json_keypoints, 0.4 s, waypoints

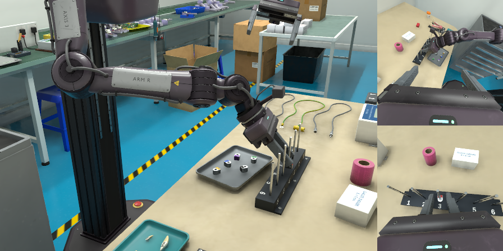R 631 -162 52, 67 8 -74, 12 -99 0, 30. L 509 78 295, 2 -77 -64, -96 -20 21, 110. Camera 761 -950 478, -41 82 -41, 90 44 -2
{"right": {"points": [550.4, -171.8, 141.0, 627.6, -137.0, 52.3, 633.6, -187.0, 52.2]}, "left": {"points": [506.2, 170.6, 371.5, 446.8, 65.0, 308.6, 571.2, 91.2, 281.6]}}

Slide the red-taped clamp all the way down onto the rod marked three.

{"right": {"points": [493.0, -179.5, 198.5, 570.2, -144.8, 109.8, 576.1, -194.8, 109.6]}, "left": {"points": [505.4, 170.1, 371.9, 446.1, 64.5, 308.9, 570.5, 90.7, 282.0]}}
